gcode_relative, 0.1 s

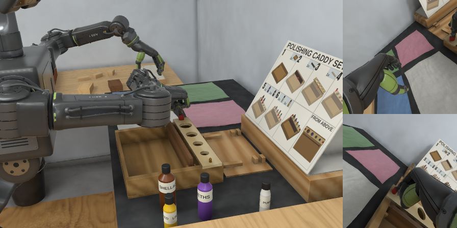R 506 169 101, 28 15 -95, 93 21 30, 0, tips 21 44 80, 17 48 125, 6 43 75, -10 40 66, -22 39 60. L 440 408 189, 0 0 -100, -100 0 0, 65, tips 15 -7 124, 21 -87 125, 4 -87 125, -13 -87 122, -28 -90 109. Base. Camera 244 -988 591, 18 91 -39, 98 -21 -5

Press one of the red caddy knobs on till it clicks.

T1 G91 G1 X1.2 Y0.8 Z1.5 A-1.4 B1.7 C-0.1 S0.0
T2 G91 G1 X0.3 Y0.0 Z-0.2 A0.0 B0.0 C0.0 S65.2
